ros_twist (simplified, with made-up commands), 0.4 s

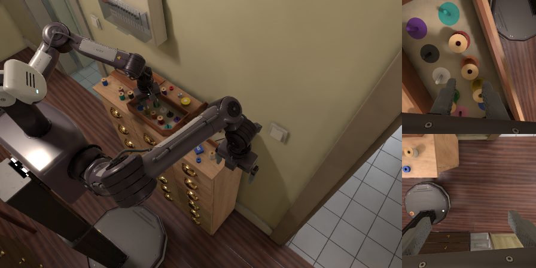R 348 -529 279, 0 0 -100, 0 -100 0, 110. L 494 14 86, 0 0 -100, -85 52 0, 37. Base. Camera -35 -699 1087, 44 35 -83, 59 -81 -2

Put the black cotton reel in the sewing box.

right_twist: {linear: {x: 0.001, y: 0.001, z: 0.000}, angular: {x: 0.00, y: 0.00, z: 0.00}}
right_gripper: {position: 0.110}
left_twist: {linear: {x: 0.032, y: 0.202, z: 0.007}, angular: {x: -0.01, y: 0.00, z: 0.66}}
left_gripper: {position: 0.037}
cmd_vel: {linear: {x: 0.000, y: 0.000}, angular: {z: 0.000}}
